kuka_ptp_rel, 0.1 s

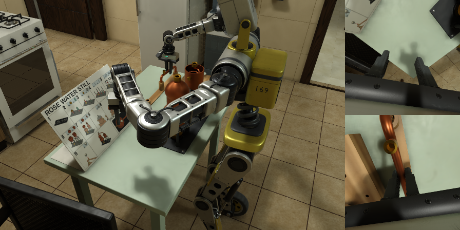R joints 79 55 -98 80 -93 72 -61, 490 -354 76, 0 0 -100, 100 -6 0, 13. L joints 95 70 -89 117 -86 94 -17, 380 300 232, 0 0 -100, -90 -44 0, 54. Torso joints 457. Base. Camera -114 1033 945, 30 -72 -62, -92 -39 0

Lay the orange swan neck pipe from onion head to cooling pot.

R: PTP_REL {A1 0.43, A2 0.24, A3 0.14, A4 0.42, A5 0.07, A6 0.52, A7 0.13}
R: GRIP(0.0)
L: PTP_REL {A1 0.00, A2 0.05, A3 0.01, A4 0.04, A5 0.00, A6 -0.01, A7 -0.01}
